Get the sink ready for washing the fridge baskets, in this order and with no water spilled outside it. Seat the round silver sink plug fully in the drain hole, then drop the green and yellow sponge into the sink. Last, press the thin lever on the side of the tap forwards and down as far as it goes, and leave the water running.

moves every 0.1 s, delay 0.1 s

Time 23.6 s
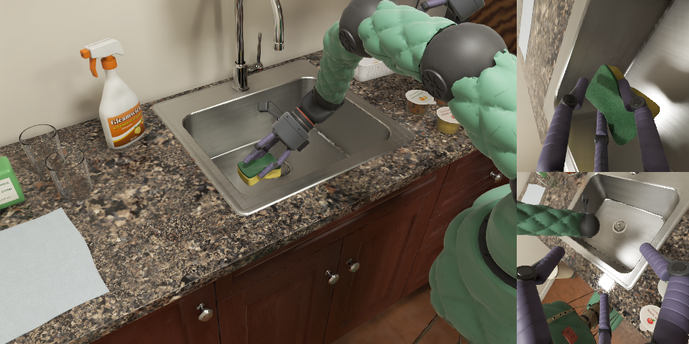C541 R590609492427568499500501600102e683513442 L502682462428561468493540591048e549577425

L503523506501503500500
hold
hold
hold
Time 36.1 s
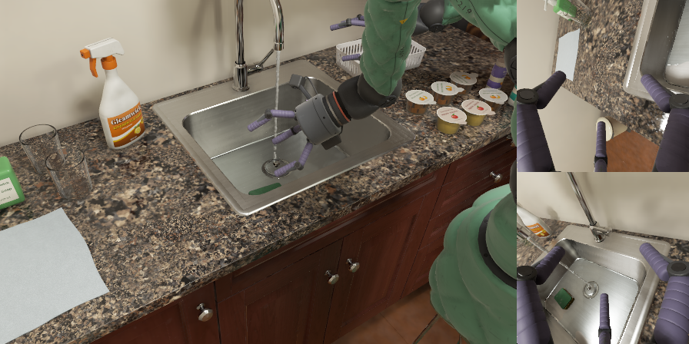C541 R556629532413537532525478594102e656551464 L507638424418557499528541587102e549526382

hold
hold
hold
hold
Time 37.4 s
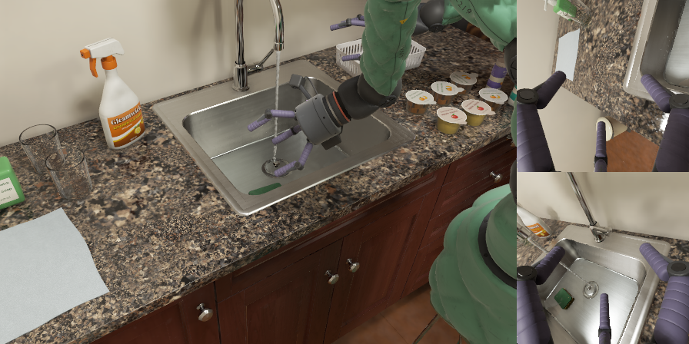C541 R556629532413537532525478594102e656551464 L507638424418557499528541587102e549526382

hold
hold
hold
hold
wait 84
done
